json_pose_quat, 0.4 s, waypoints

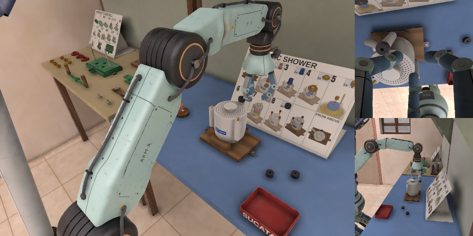R 572 -48 214, 0 0 -100, -70 -71 0, 39, tips 0 -28 146, 24 14 146, -24 14 146. Camera -94 -310 658, 58 55 -60, 62 -77 -11
{"arm": {"position": [0.572, -0.048, 0.214], "rotation": [0.000, 0.925, -0.380, 0.001], "gripper": 0.039, "thumb": [0.000, -0.028, 0.146], "index": [0.024, 0.014, 0.146], "middle": [-0.024, 0.014, 0.146]}}

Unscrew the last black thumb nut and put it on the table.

{"arm": {"position": [0.595, 0.007, 0.196], "rotation": [0.000, 0.795, -0.607, 0.000], "thumb": [0.000, -0.027, 0.146], "middle": [-0.024, 0.013, 0.146]}}
